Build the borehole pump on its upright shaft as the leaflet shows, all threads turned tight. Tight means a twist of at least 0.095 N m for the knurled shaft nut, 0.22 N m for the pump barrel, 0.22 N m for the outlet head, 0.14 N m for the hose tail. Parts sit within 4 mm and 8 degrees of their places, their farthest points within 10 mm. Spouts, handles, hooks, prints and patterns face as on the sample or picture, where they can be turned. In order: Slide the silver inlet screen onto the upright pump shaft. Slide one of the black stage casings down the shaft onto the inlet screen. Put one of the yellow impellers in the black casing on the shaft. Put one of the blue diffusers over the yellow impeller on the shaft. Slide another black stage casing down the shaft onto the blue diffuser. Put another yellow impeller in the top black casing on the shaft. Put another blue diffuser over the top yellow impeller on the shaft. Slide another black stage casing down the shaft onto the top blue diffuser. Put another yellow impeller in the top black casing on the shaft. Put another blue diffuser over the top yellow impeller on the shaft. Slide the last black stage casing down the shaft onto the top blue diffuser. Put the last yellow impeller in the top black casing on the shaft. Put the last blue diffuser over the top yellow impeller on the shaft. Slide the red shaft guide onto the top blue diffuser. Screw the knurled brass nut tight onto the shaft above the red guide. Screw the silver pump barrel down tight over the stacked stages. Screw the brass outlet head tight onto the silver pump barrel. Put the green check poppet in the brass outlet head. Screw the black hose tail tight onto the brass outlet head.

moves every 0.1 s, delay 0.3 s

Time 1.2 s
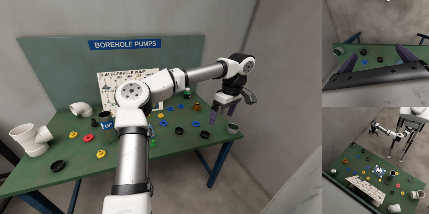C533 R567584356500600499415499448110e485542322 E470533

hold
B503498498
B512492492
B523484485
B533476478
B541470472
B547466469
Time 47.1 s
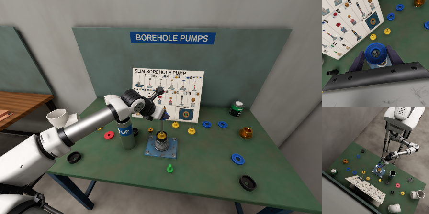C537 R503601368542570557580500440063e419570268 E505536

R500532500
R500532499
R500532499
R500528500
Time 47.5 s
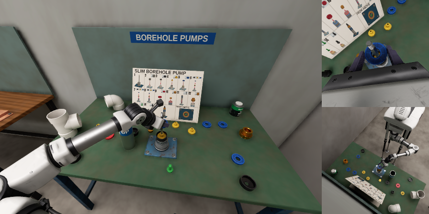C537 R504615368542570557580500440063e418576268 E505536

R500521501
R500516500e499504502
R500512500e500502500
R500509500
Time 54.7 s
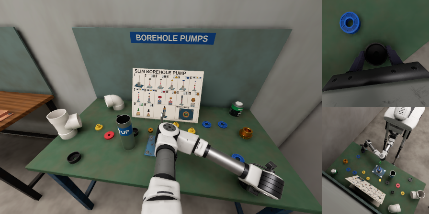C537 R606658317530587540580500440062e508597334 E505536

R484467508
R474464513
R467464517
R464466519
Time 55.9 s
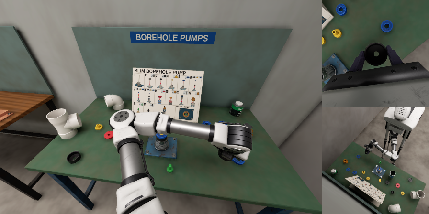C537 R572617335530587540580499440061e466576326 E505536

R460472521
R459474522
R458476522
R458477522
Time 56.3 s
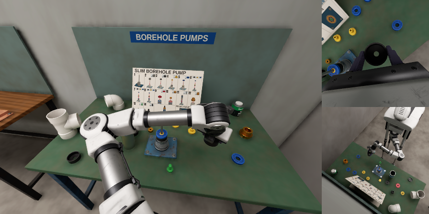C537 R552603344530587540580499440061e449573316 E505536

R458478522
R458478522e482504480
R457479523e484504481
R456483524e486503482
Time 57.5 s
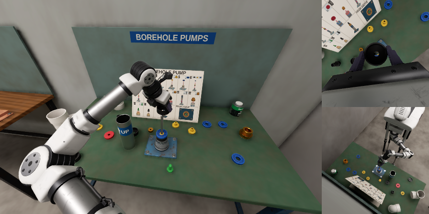C537 R504587368530586540580500440061e428579292 E505536

hold
R501504501
R501509501
R501513501
R500515500
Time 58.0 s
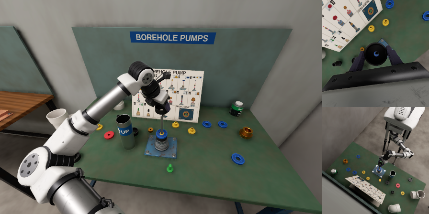C537 R504588369530586540580500440061e428580292 E505536

R499516500
R500517500
R500520500
R500523500
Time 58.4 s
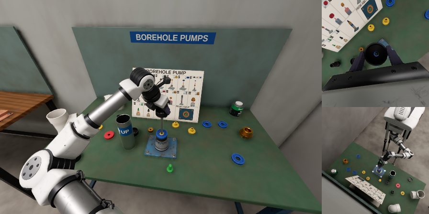C537 R504594369530586540580500440061e427584290 E505536

R500527500
R500529500
R500530500
R500531500
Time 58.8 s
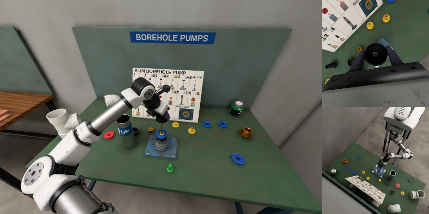C537 R504604369530586540580500440061e426590289 E505536

R500531500
R500530500
R500525500
R500520500
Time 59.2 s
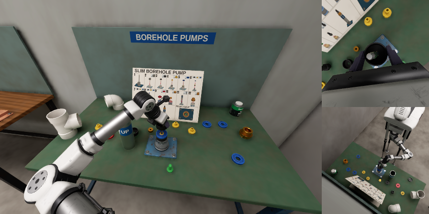C537 R504619369530586541580500440061e426597286 E505536

R500514500
R500509500
hold
hold
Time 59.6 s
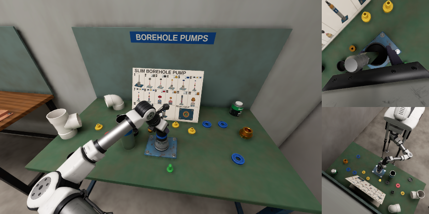C537 R504626369530586541580500440061e426602284 E505536

hold
R500501500499500500519
hold
hold
hold
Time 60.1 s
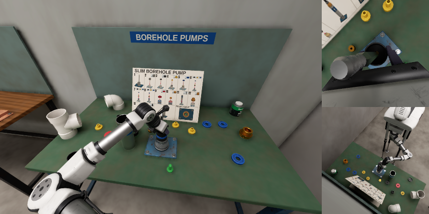C537 R504627369530586540580500440062e426603283 E505536

hold
hold
R499499499
R496497496
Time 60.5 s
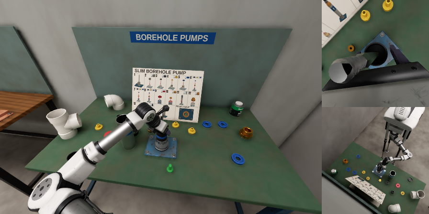C537 R504627369530587540580500440081e426603284 E505536

R493494491e496502491
R487487484
R480482482500501500462
R475482492500503500500
R473485508500506500500
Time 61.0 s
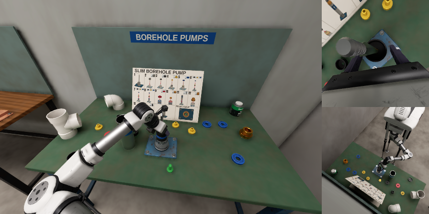C537 R500623364530587540580500440081e424603279 E505536

R471489524500508500500
R472491534500510500500
R481496539500512501500
R494502541500513501500
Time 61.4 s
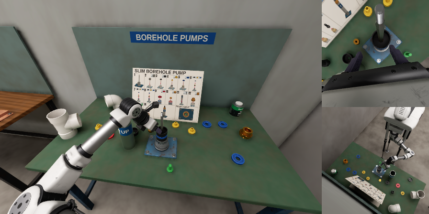C537 R489618367533586538575500434064e422600276 E505536

R512512538500512500500
R527519533501511500500
R536523529501511500500
R539524526501510500500
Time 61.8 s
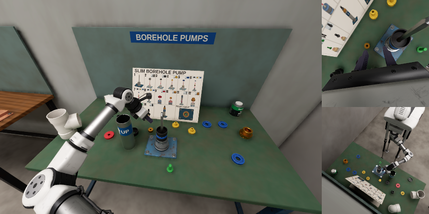C537 R488620385540587529560499420043e427597288 E505536

R540524524500510500500
R540523524500510500500
R540523525501510500500
R539524525501510501500
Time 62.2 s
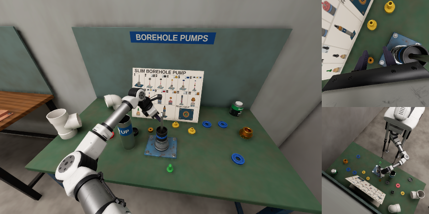C537 R504630397545586523546499411043e438599303 E505536

R539523524500510501500
R537523523500509500500
R531523520501508500500
R524522515501507500500
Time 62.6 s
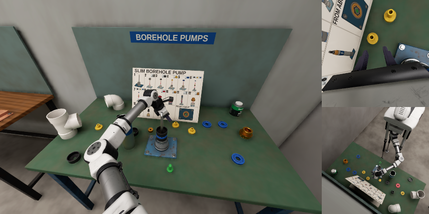C537 R519639407547587516534500406043e453600316 E505536

R514518509
R505513503500502500500
R500507501
R499503500
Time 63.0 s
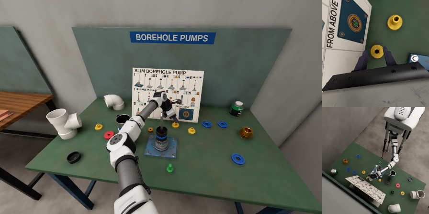C537 R529648414548587512524500403043e465602324 E505536

hold
R500500500
hold
hold
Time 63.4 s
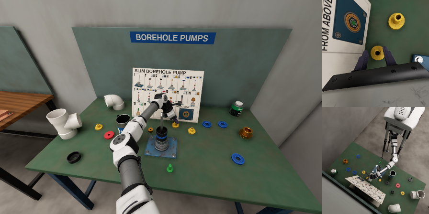C537 R529650414548587511523500403043e466603324 E505536

hold
R500505498
R500509497
R500511498
R501511500
R501507500
R500502500
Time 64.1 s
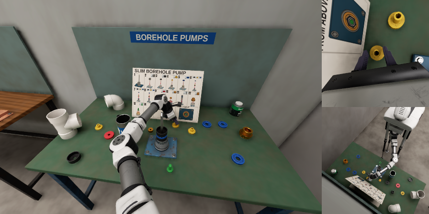C537 R529653413548587511523500403043e466605323 E505536

R499500500
R499500500500500500471
R500500500
hold
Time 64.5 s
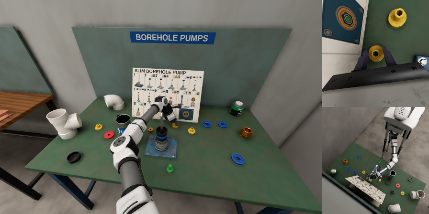C537 R529655413549587511523500403043e466605323 E505536

hold
hold
hold
R500499500
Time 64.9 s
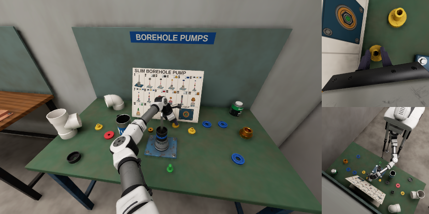C537 R529655413549587511523500403023e466605323 E505536

R500493500
R499485499
R497473494501498500500e489494497
R494462489500496500500
R489456483500493500500
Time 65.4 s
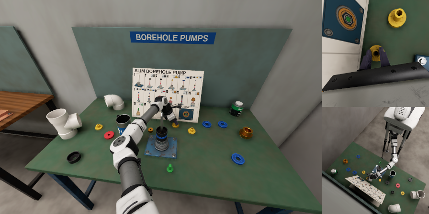C537 R529653413548587511523500403022e466604323 E505536

R487454478500492499500
R486454475499491499500
R486454476499491500500
R486454476500491500500
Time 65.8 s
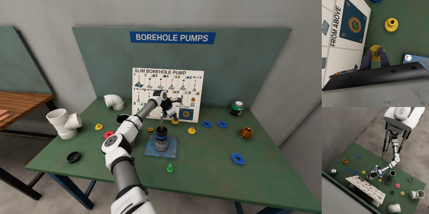C537 R526637407547587516531501405022e455599318 E505536

R486454475500491500500
R486453476499490500500
R486453476499490500500
R486454476500491499500e485480486
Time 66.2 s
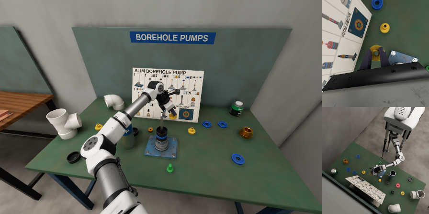C537 R520616397545587523544501410022e444591311 E505536

R486455475500491499500e486482487
R486457476499491500500e487479486
R485462476499492500500
R483478472500493500500
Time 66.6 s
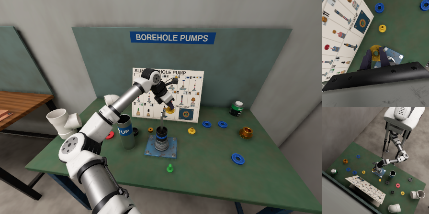C537 R514597386541586529557500418022e437582305 E505536

R482495470500494500500
R486504476500496500500
R491506485499498500500
R496504493
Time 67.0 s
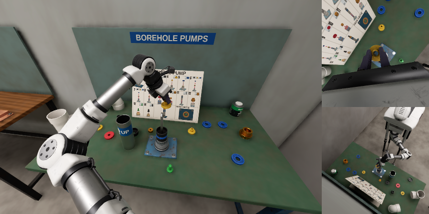C537 R507584374537586534566501425022e430577296 E505536

hold
hold
hold
R500504500
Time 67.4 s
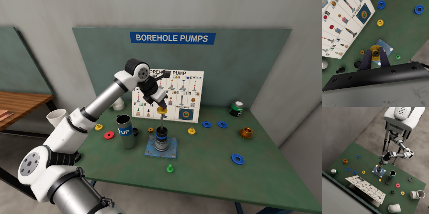C537 R504586368537587534568500427022e428579292 E505536

R500508500
R500510500
R500511500
R500511500
R500511501
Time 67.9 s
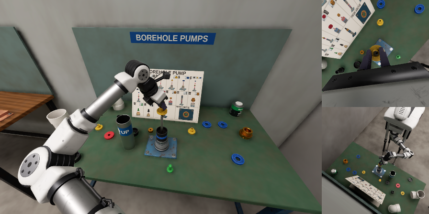C537 R504588368537587534568500427022e428581291 E505536

R500511500
R500511500
R500510500
R500508500
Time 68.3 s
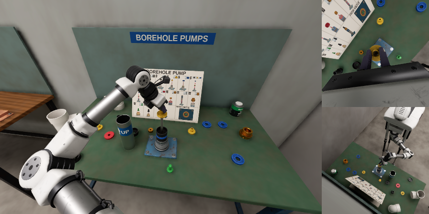C537 R504593369536587534568500427022e427584290 E505536

R500505500
hold
hold
hold
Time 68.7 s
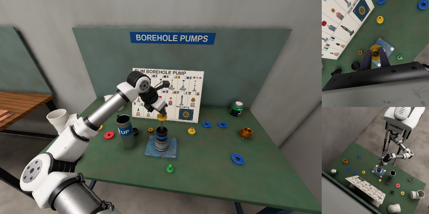C537 R504596368537587534568500427022e427586290 E505536

R500505500
R500512500
R500520500
R500526500
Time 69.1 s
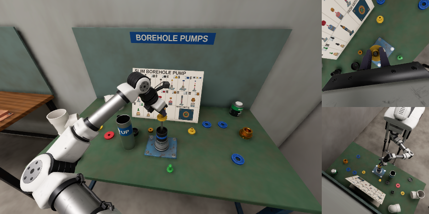C537 R504598368537587534568500427022e427586290 E505536

R500530500
R500531500
R500530500
R500529500
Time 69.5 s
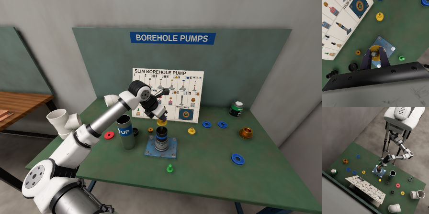C537 R504610368537587534568500427022e426592287 E505536

R500525500
R500519500
R500513500
R500508500
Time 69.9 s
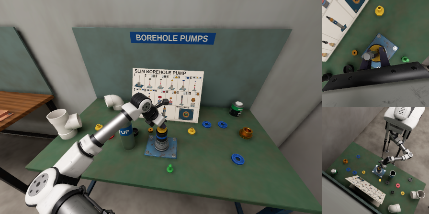C537 R504620368537587534568500427022e426599285 E505536

R500504500
hold
hold
R500502500500499500518
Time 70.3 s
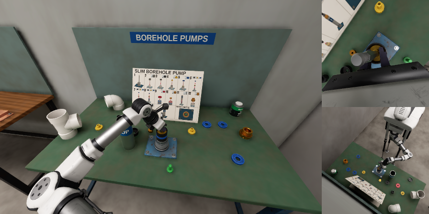C537 R504624368537586534568500427022e426602284 E505536

hold
hold
hold
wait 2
R497499498
